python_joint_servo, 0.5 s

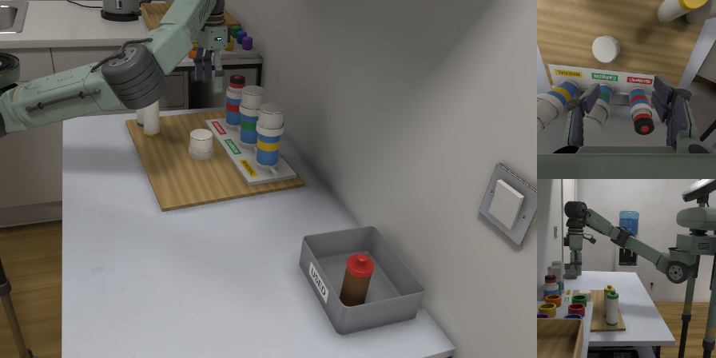R joints 40 110 -71 91 -70 107 -133, 716 82 190, 1 0 -100, -18 98 0, 82. Torso joints 611. Base. Camera 427 -1078 652, 32 78 -53, 94 -33 8
arm.servo_j([0.691, 1.917, -1.233, 1.583, -1.214, 1.875, -2.313])
arm.gripper.move(0.082)
torso.move(0.611)
base.move(0.000, 0.000, 0.000)

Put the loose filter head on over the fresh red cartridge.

arm.servo_j([0.919, 1.826, -1.303, 1.858, -1.247, 1.746, -2.609])
torso.move(0.612)
